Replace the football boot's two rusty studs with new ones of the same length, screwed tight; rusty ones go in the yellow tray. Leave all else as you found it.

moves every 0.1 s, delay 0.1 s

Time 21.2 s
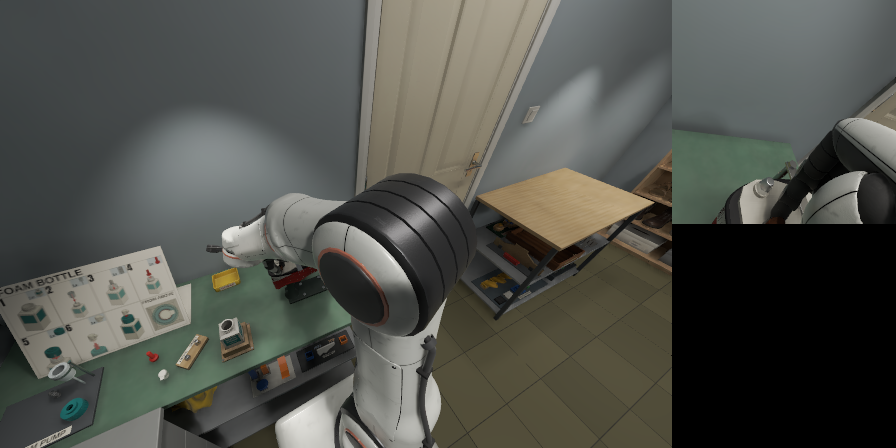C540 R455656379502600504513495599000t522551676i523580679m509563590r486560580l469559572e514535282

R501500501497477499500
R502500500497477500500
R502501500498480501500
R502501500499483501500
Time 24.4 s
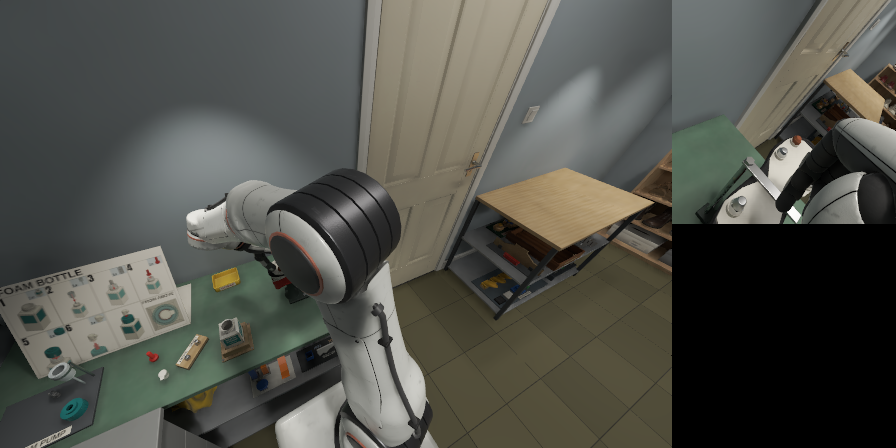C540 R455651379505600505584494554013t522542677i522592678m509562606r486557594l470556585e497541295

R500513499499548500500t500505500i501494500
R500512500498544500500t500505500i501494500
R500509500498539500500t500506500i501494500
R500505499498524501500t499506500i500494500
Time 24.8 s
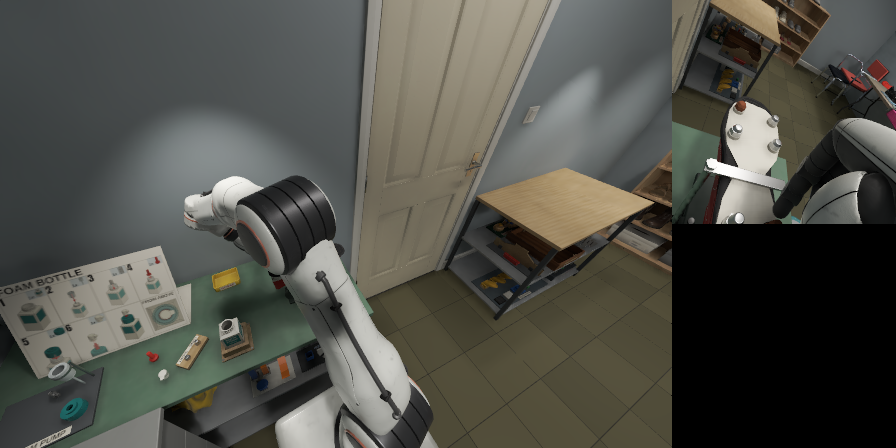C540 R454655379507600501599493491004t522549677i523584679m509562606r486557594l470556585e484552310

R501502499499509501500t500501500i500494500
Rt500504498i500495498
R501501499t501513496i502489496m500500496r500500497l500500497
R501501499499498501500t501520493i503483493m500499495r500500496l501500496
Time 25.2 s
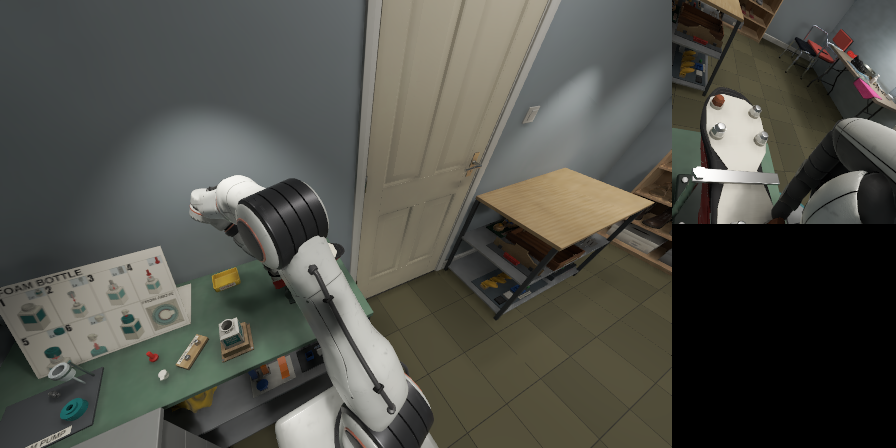C540 R454656379506600500598494483001t522550677i523582678m509562605r486557593l470556584e484553312

R501500499499486500500t501522493i503480493r500500496l501501496
R502500499500471500500m500500495r500500496l501501496
R502499498500461500500m500500495r500500496l501501496
R502499498500457500500t502521493m500500496r500501496
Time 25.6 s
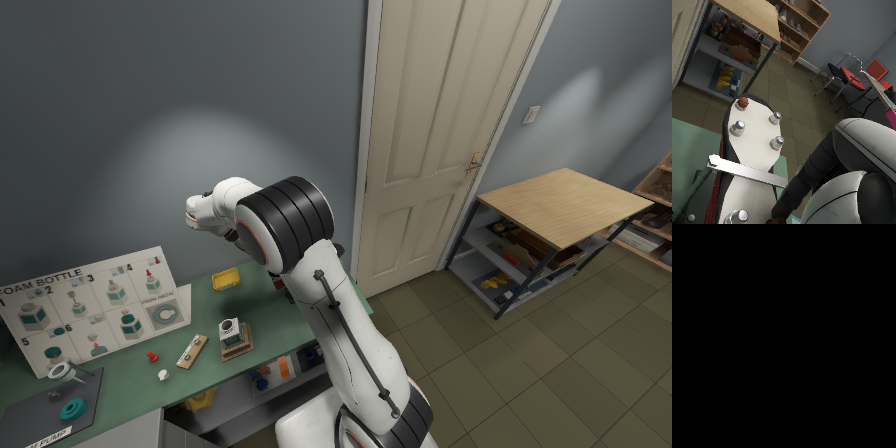C540 R454656379506600501598494520000t521551677i523581678m509562598r486557587l470557578e488547305

R502500499500456500500m500500496r500501496l500501497
R502500499500458501500m500500496r500501496l500501497
R503500499500460501500m500500496r499501496l500501497
R503500499501461501500m500500496l500501497
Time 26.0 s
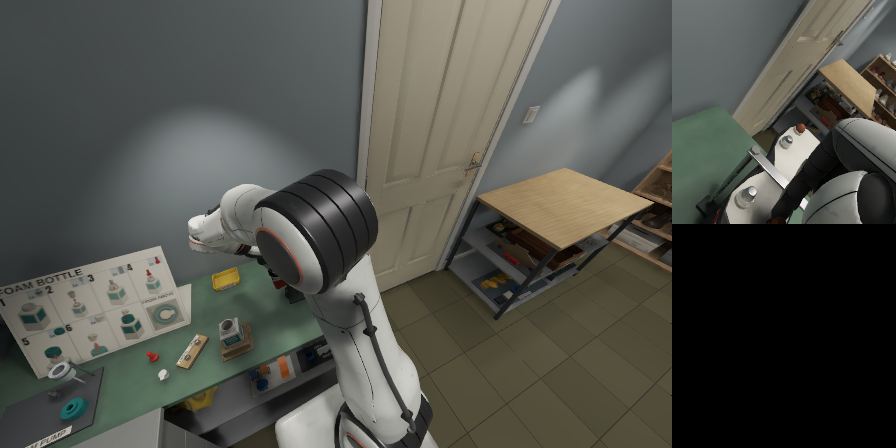C540 R454656379504600504567494574000t521550677i523581678m509562593r486558582l470558574e500539292

R502500499501463500500m500501497r499502498
R502500499500464500500
R502500500499468500500m500502498r500502499l500501499
R502500500499475501500t501517495i503484495
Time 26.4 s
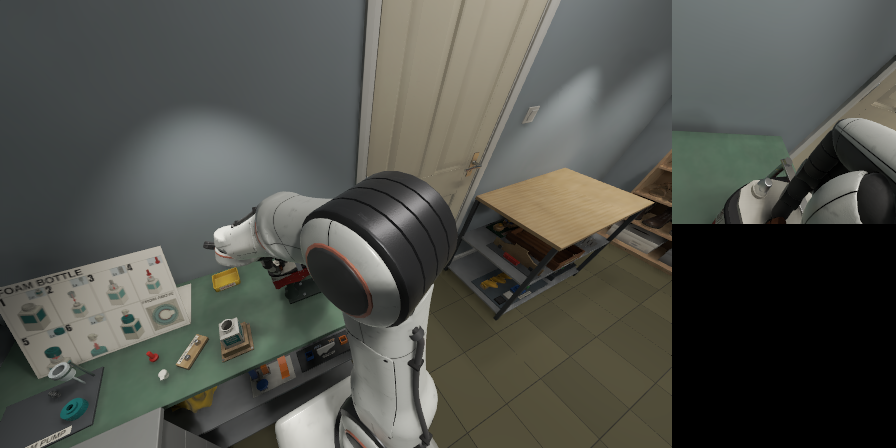C540 R454656379503600505521495598000t522551677i523581678m510563590r486560580l469559572e512535283

R502500500499485501500t500506498i501494498m500499500r500500499
R502498500t500499500i500501500r500499500l500499501
R502495500501499501500t500499500m500499501
R502490499502500501500t500499500i500501500
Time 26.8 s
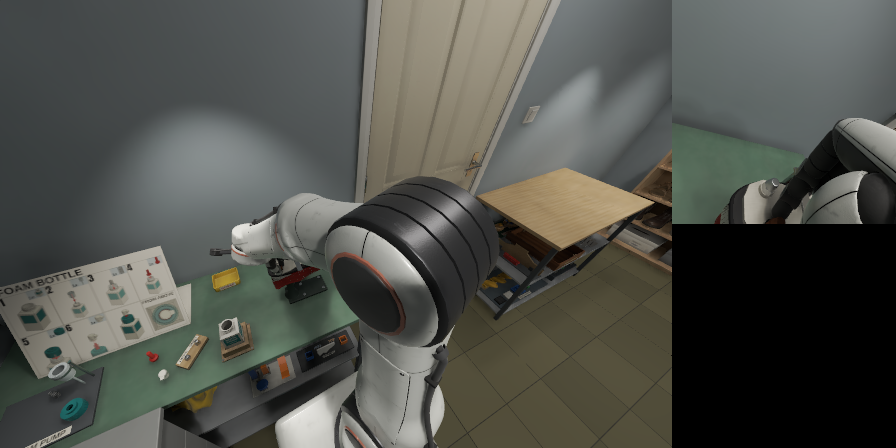C540 R455655379501600505508495600003t522549677i523583679m510563590r486559580l468559573e516535281

R501485499t500498500i500502500l501500500
R501485500501501501500t500495500i499506500m500499503r500499502l501499502
R500490500500510500500t500491500i499510500m500499507
R501496500500522500500t500490500i499511500m499499505r500498508l501498507
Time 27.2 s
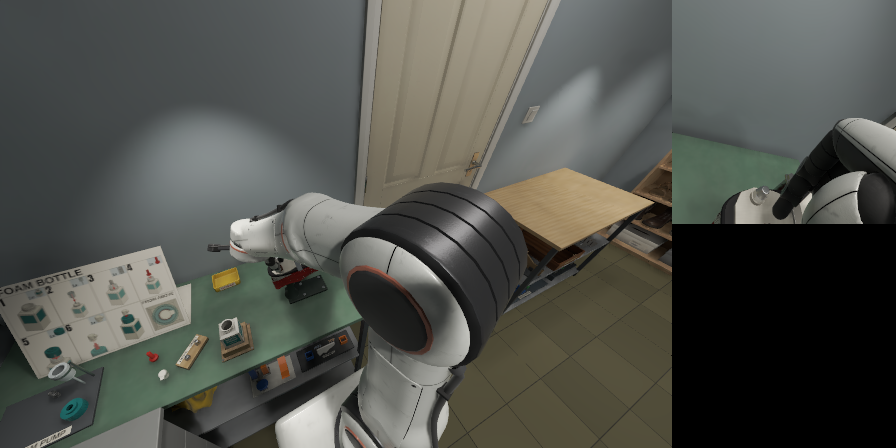C540 R455650379501600506514494599010t522544677i522589678m510562594r486558582l469558574e517535279

R499500500500531500500m499500503r500499506l500499505
R499500500500537499500m500498505l500499503
R499500500500540499500m500498506r500500503l501500502
R500501500499541499500l501500502
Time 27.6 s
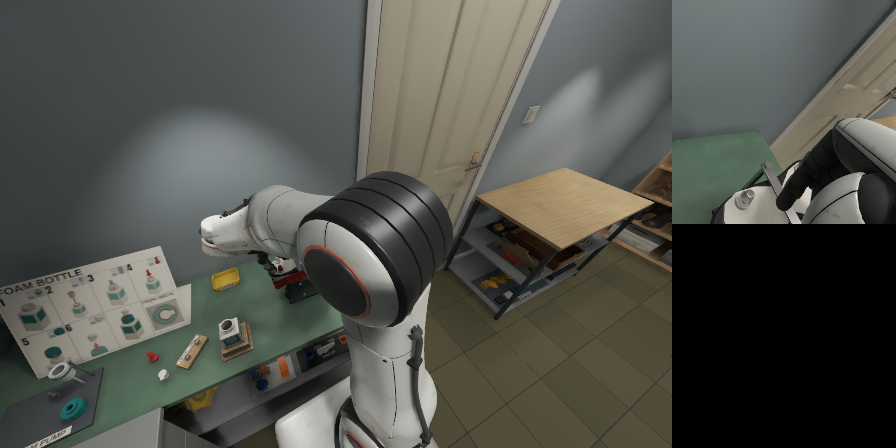C540 R455649379503600506561494579020t522537677i522596679m509560601r486557588l469556580e506537288

R500501500499543499500m500501503r500500503l501500502
R500501500499544499500t500504500i500496500m500503504r500500504l501499504
R500504500499545500500t500506500i500493500
R500508500499546500500t500506500i500493500
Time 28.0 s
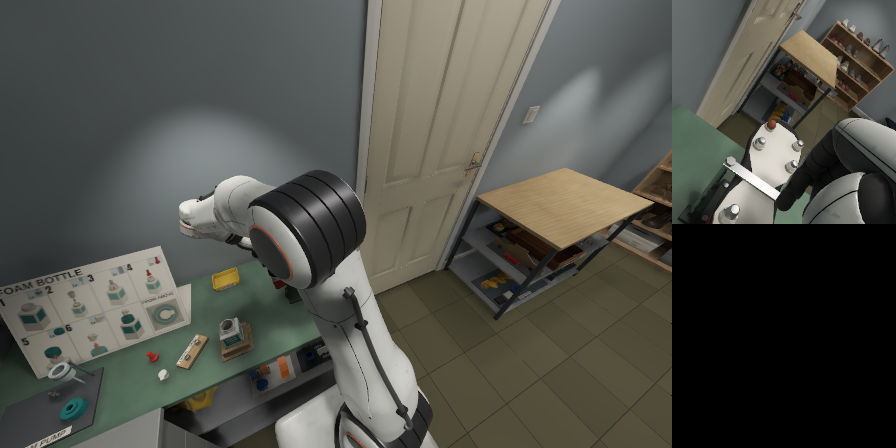C540 R454650378505600502596494526016t522540677i522593679m509562605r486557593l470555584e491545301

R500511500499546499500t499505500i500492500
R500513501499545499500t500505500i501493500
R501512501499542500500t500505500i501492500
R502509500500537501500t500505500i501492500
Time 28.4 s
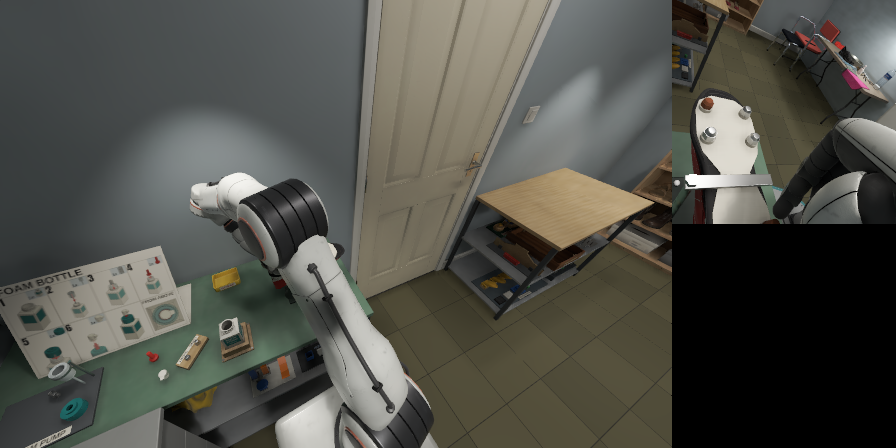C540 R454655378506600498592493461005t521547677i523584679m509562606r486557594l470555584e483556316

R502504500500523501500t500505499i500497499
R501501500499509501500t500506500
Rt501507498i502489497m500500499r500500499l500500499
Rt502513496i503481495m500499495r500500496l500500497
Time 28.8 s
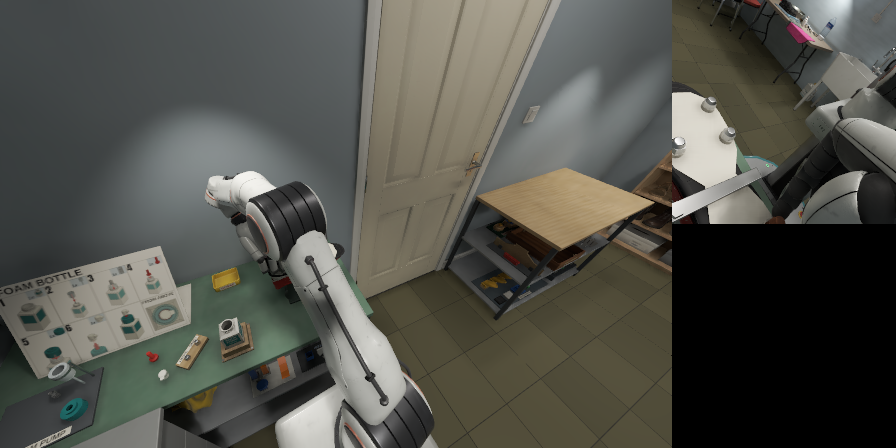C540 R454656378505600496582494443001t521550677i523583679m509562606r486557594l470555584e483559321

R501500499500498500500t502519493i504474491l501500496
R501500499500485500500i504476491m500500495r500500496l501501496
R501500499500469500500m500500495r500500496l501501496
R501500499501457500500r500500496l501501496
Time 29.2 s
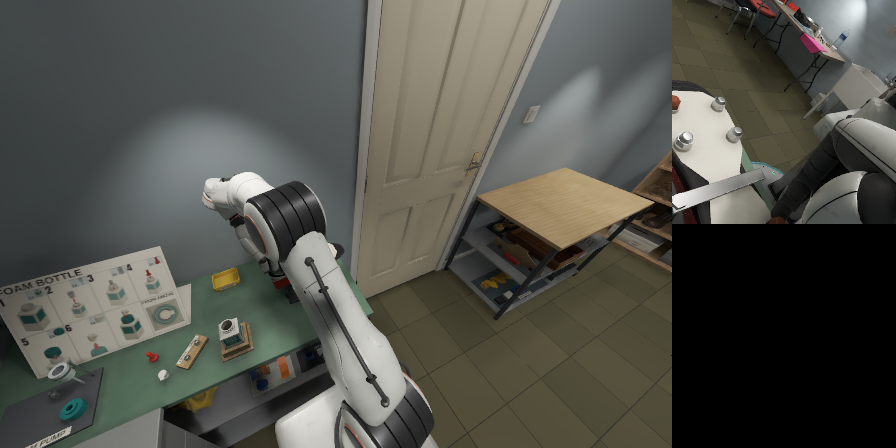C540 R454656378506600497592494462000t521550677i523581679m509562599r486557588l470556579e483556317

R501500500501452500500t502520493m500500496r500501496l500501497
R501500499500452500500m500500496r500501496l500501497
R501500500500453500500
R501500500501454500500t503520494m500500496r499501496l500501497
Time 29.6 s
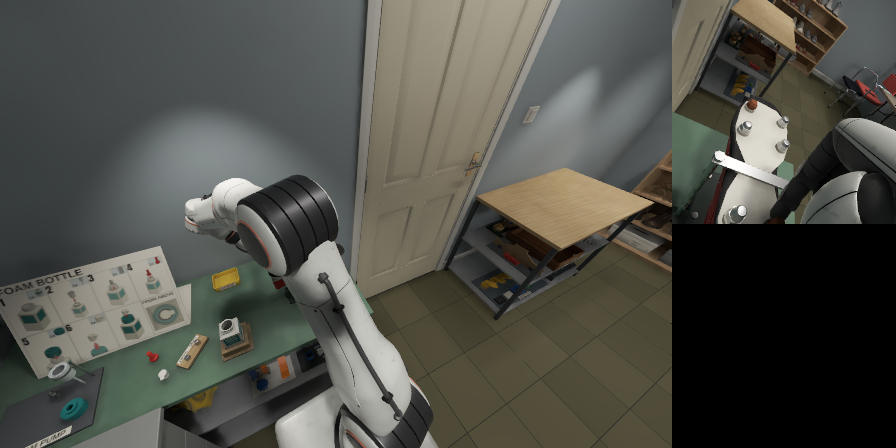C540 R454656379506600501595494531000t520550676i523580679m509562594r486558583l470557575e490546302

R501500499501456500500
R501500499500458501500t505520494m500501497r499502498l500501498
R501500499500460501500
R502500499501461501500m500502498r500502499l500501499
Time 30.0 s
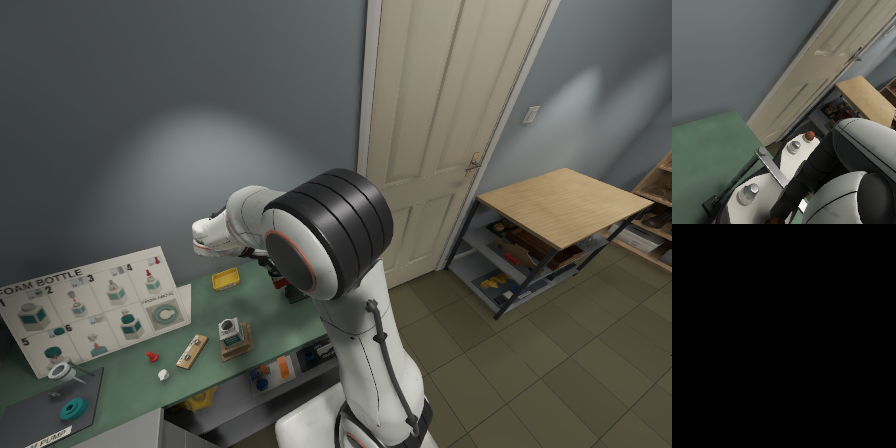C540 R454656379504600504558494581001t521550677i524580679m509563590r486559580l469559573e503538290

R501500499501463501500
R501500500499468500500
R501500500499473500500t503516495i502482494
R501500500499484500500t501506498i501493498
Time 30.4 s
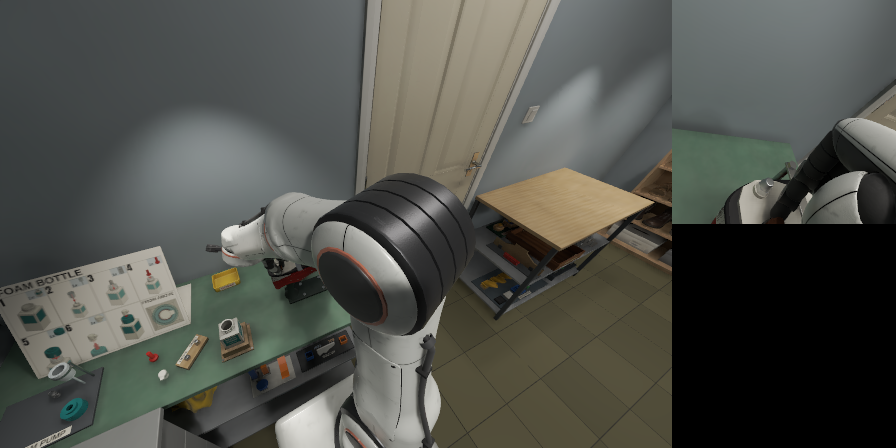C540 R454656379502600505513495599002t521550677i523580679m509564589r486560580l469559572e514535282

R501499499t500499500i500501500
R500495499501499501500
R501490499502500502500t500498500i500501500
R501486499t500498500i500501500
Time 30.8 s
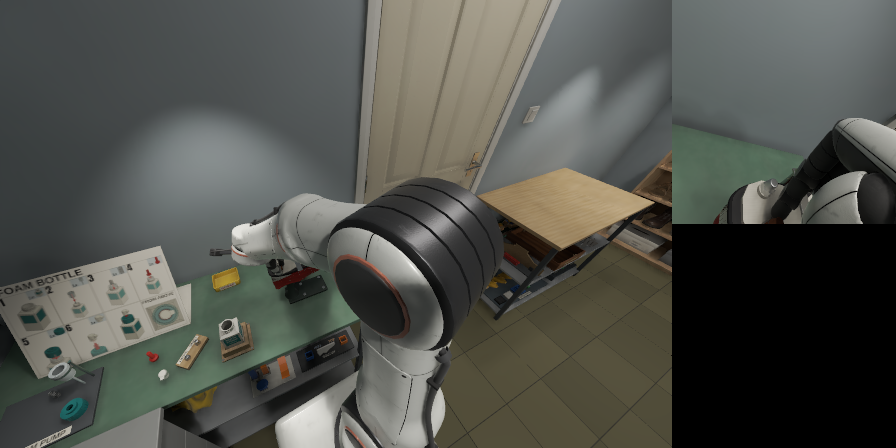C540 R455654379501600506508494600004t521548677i523582679m509564589r486560580l469559572e516535280

R501485500500502500500t500495500i500505500m500499502r500499502l500499501
R500489500500511500500t500491500i499511499m500501505r500500505l501498505
R500496500500522500500t500489500i498513499m500499507r500499505l501498504
R500500500500530500500t500493500m499498511r500498509l501498507
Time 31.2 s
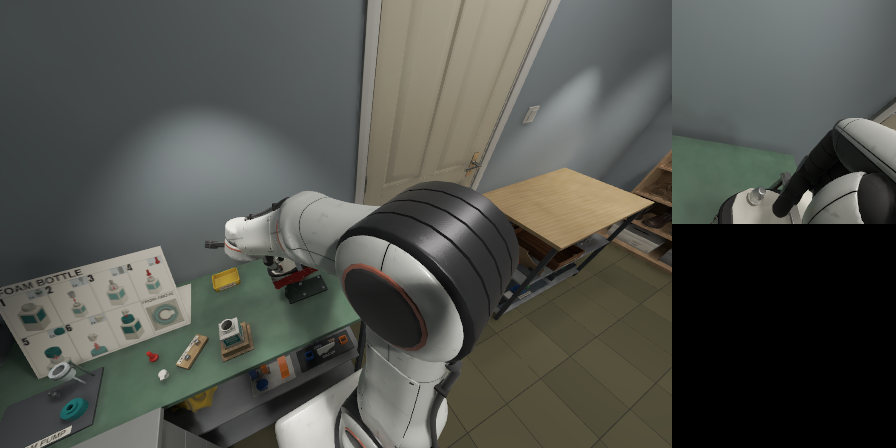C540 R454649379501600506524494597018t521539677i522592678m509564594r486560584l469557576e515535280

R500500500500536500500t500498500i499504500r500498507l500499505
R500500500500540499500m500500503r500499507l500500504
R500500500500541499500m500500503r500500503l500500502
R499501500499543499500m500500503r500500502l501500502
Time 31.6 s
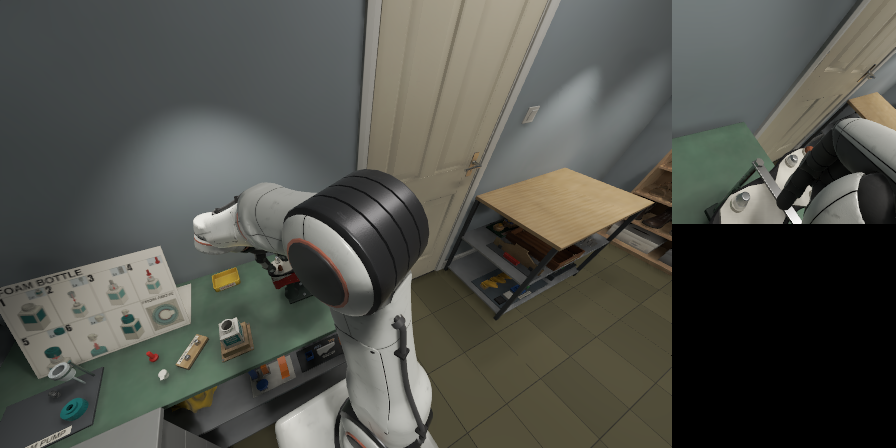C540 R455649379504600505572494569022t521537677i522597678m509562601r486557593l469557582e502538291

R500501500499545499500t500503500i500496500m500500504l501499503
R500505501499546499500t500505500i500494500
R501508501499545499500t500505500i500493500
R501511500499545500500t500505500i500493500
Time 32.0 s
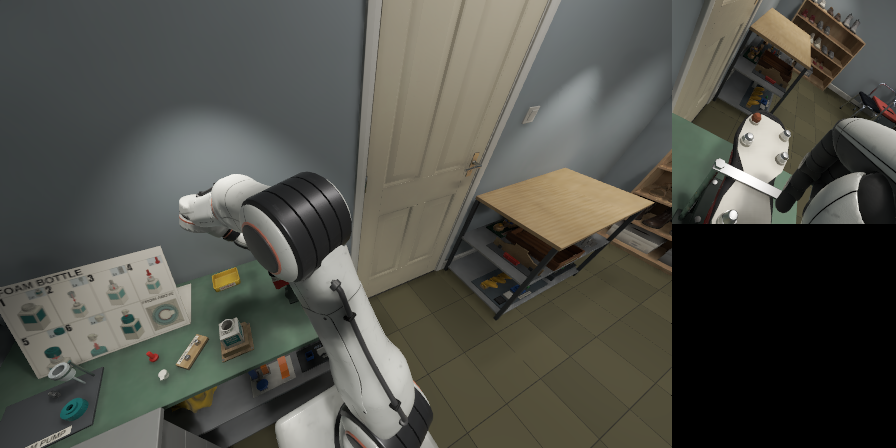C540 R454651378506600501599494509015t521541677i522592679m509562605r486557594l470556584e488548305

R501512500499545500500t500504500i500493500
R501511501499542500500t500504500i501493500
R501509501499537500500t500504500i501493500
R502505500500523501500t500505500i501493500
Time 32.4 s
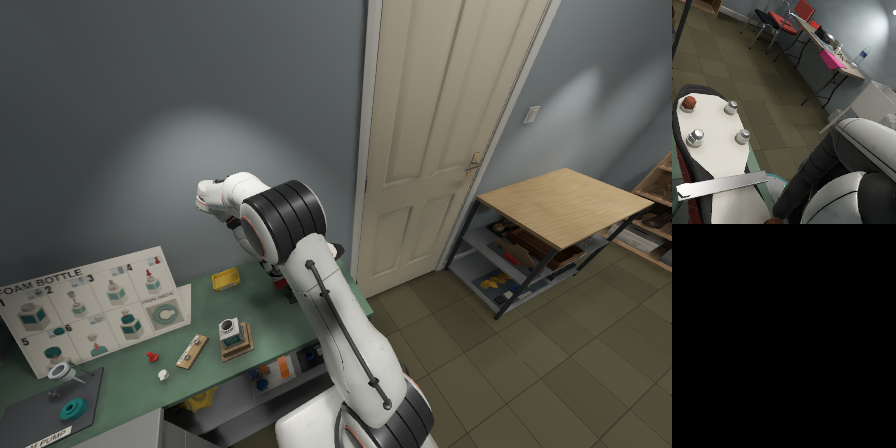C540 R454655378506600497586493450005t522546677i523584679m509562605r486557594l470556584e483558319

R502502500500509501500t500505500i500498499
Rt500505500
Rt500504499i501492498
R501500499500498500500t501510497i503483496m500500496r500500497l500500497
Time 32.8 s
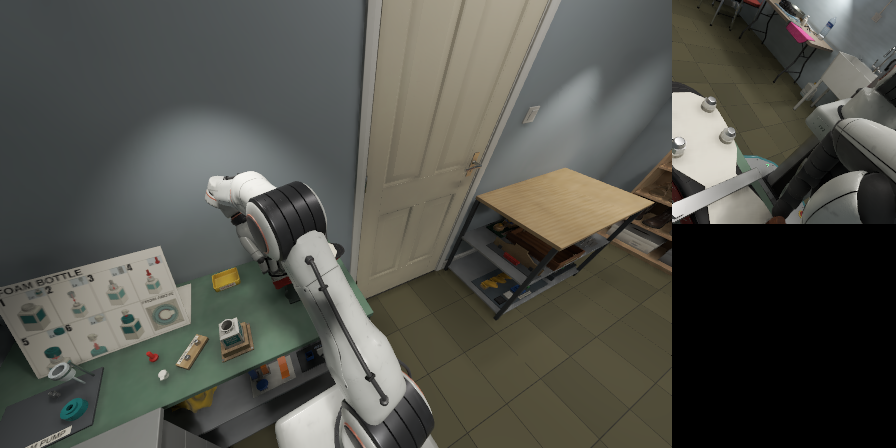C540 R454656379505600497582494443002t522550677i522583679m509562605r486557594l470556584e483559321

R502500499500485500500t501517494i504476492m500499495r500500496l501501496
R501499499500469500500t502519493i504476491m500500495r500500496
R501499499500458500500m500500495r500500496l501501496
R501499499500452500500t502520493m500500496r500500496
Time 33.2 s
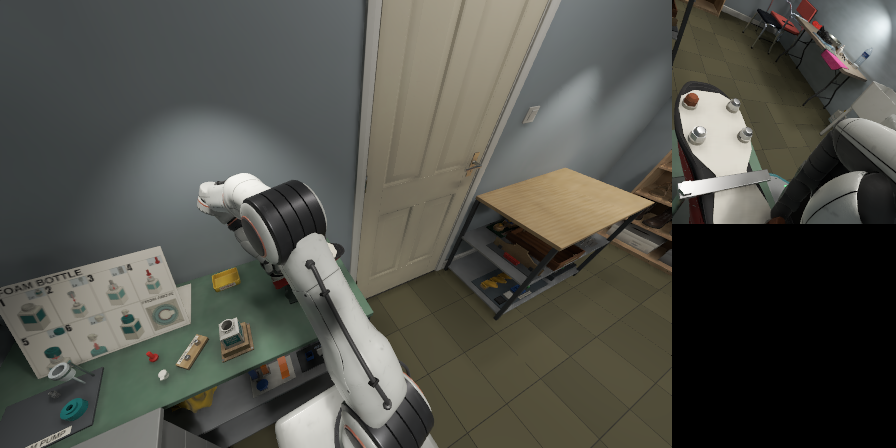C540 R454656378506600498597494479000t521550676i523580679m509562599r486557589l470557580e484554313

R501499499500452500500m500500496r500501496l500501497
R501499499501452500500m500500496r499501496l500501497
R501499499501455500500
R501499499501456500500m500500496r500501496l500501497
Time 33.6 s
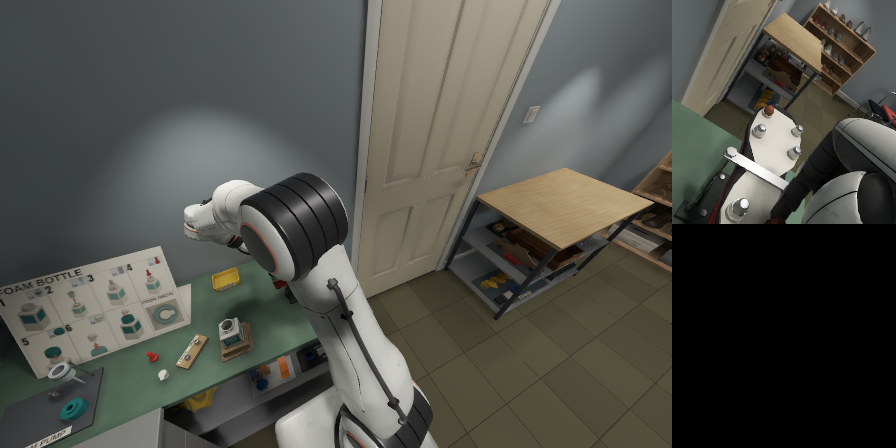C540 R455656379506600502588494547000t521550676i523580679m509562594r486558584l470558576e493543299

R501499499500458500500
R501499499500459501500m500501496r500501497l500501497
R502499499500461501500r499502498
R502499499501463501500
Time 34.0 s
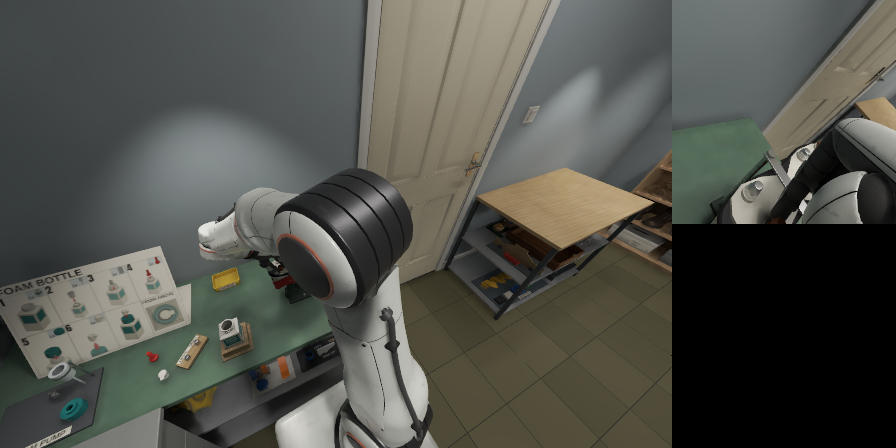C540 R454656379503600504546494589001t522550676i523580679m509563590r486559580l469559572e506537287

R501500499500467501500
R501499500499473500500t502516495i503482494m500501499
R501499500499484500500t501506498i501493498m500501500
R501498499t500499500i500501500m500499500
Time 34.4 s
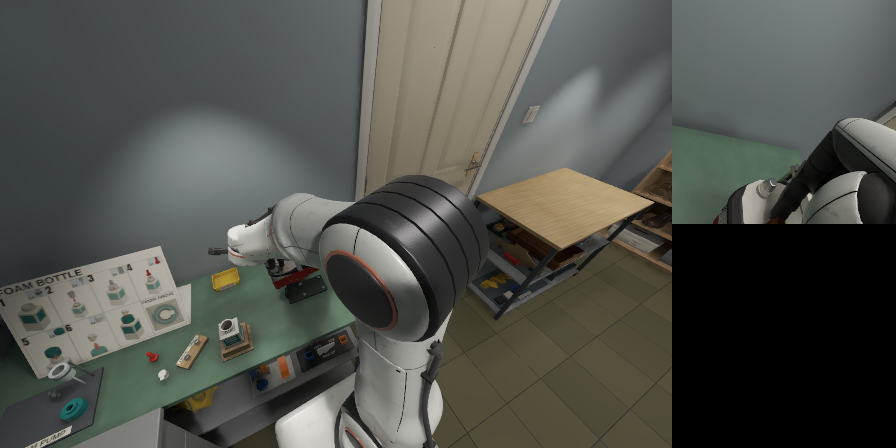C540 R454656379502600504509495599002t522549676i523581679m509564589r486560580l469559572e515535281

R501494499501499501500m500499501
R501489499502500501500t500499500i500501500
R501486499t500498500i500501500
R501486499500501501500t500495500i499506500m500500501r500499501l500499501
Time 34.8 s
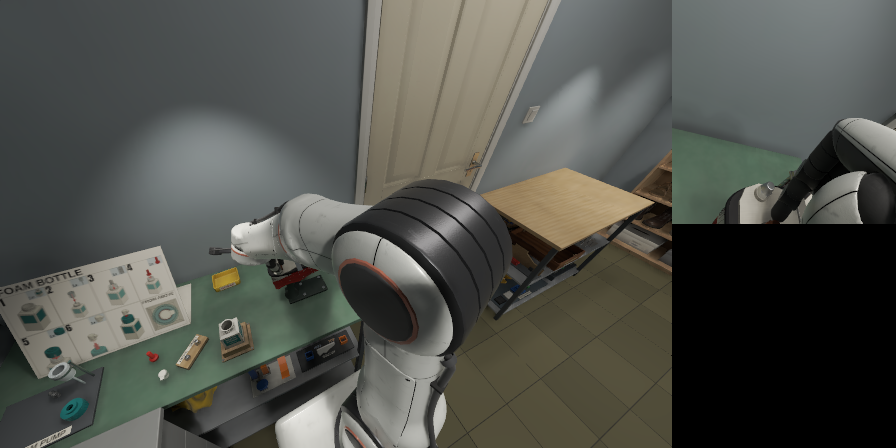C540 R455652379501600506508494599004t522547677i523582679m509563590r486560580l469559572e517535279

R501490500500511501500t500490500i499512499m500500503r500498506l501498505
R501495500500522500500t500489500i499513499m500498510r500498505l501498504
R499500500500531499500t500493500m499500507r500498509l501498508
R499501500500536499500t500498500m499500504r500499507l500499505
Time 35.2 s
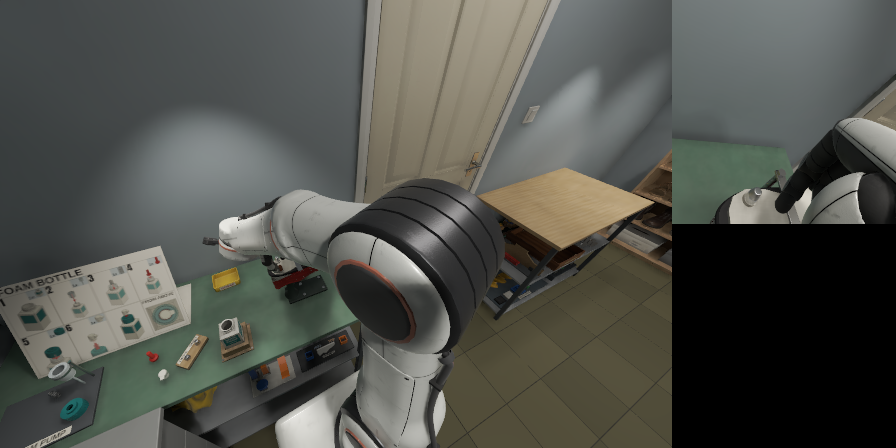C540 R455649379502600506536494593022t522536677i522596678m509562598r486558586l469557578e512535282

R499500500500539499500m500500503r500500506l500500504
R500500500499541500500m500500503r500500503l501500502
R500501500499543500500m500500503r500500502l501500502
R500501500499544499500t500502500i500498500m500500505r500500502l501499503
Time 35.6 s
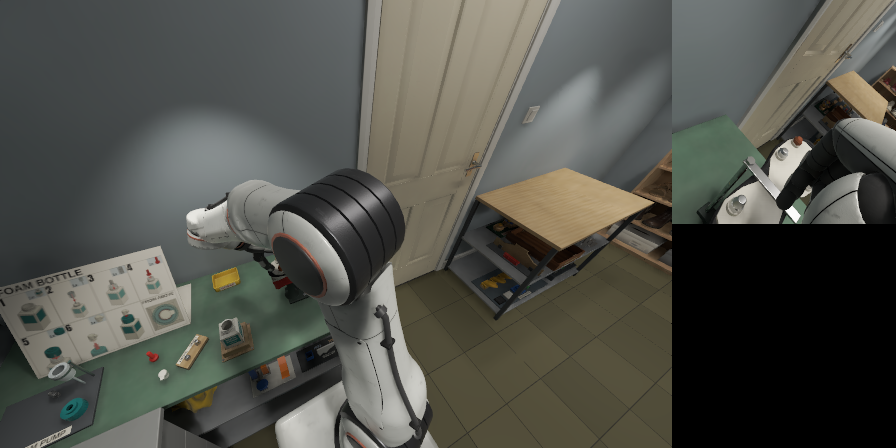C540 R454649379504600504582495556022t522536677i522597678m509562601r486557593l469556583e498540294

R500504500499545499500t500505500i500495500
R500508500499545499500
R501511501499546499500t500504500i500495500
R501513501499546500500t500504500i500494500
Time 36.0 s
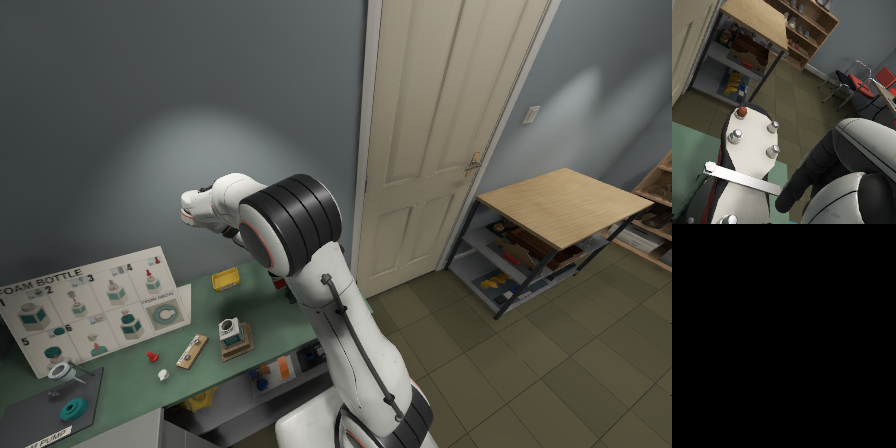C540 R454652378506600500599494492015t522541677i522592678m509562605r486557594l470555585e485550309

R501512501499542500500i500494500
R501509500499537500500t499504500i500494500
R502504500500523501500t499504500i500494500
R502501500t500504500i501494500
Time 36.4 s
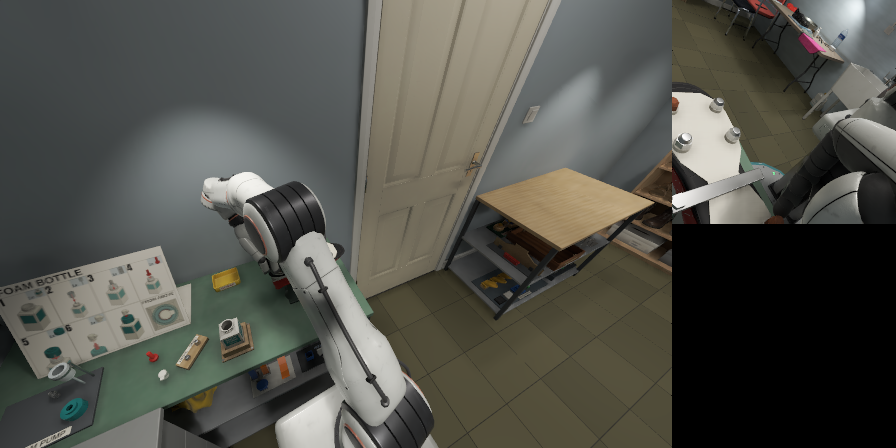C540 R454656378506600497583494444006t521546677i522585679m509562605r486557594l470555585e483559320

Rt500504500i500496500
R501500500499500500500t500504500i500499499
R501500500t500501500i500496499
R501500500500500500500t501506498i502489497m500500498r500500498l500500499
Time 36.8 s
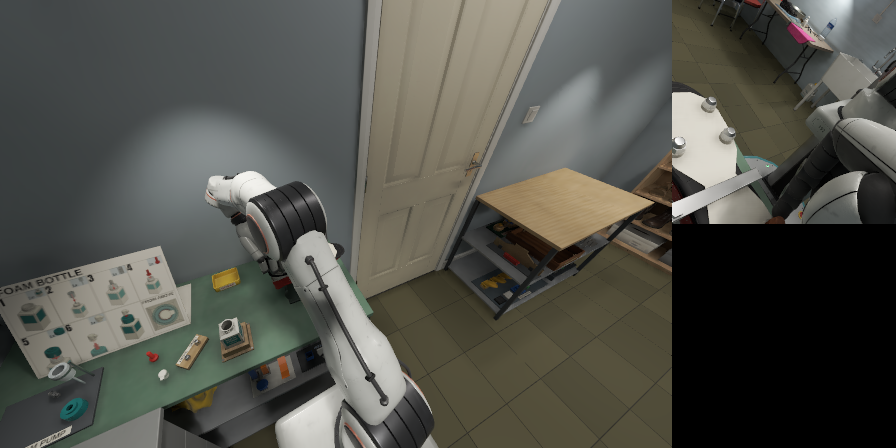C540 R454656378505600496582493443002t521549677i522583679m509562606r486557594l470555585e483559321

Rt501513495i503482494m500499495r500500496l501500496
R501500499500498500500t502519494i504477492r500500496l501501496
R501499500500485500500m500500495r500500496l501501496
R501499499500469501500t502518494i504479492m500500495r500500496l501501496
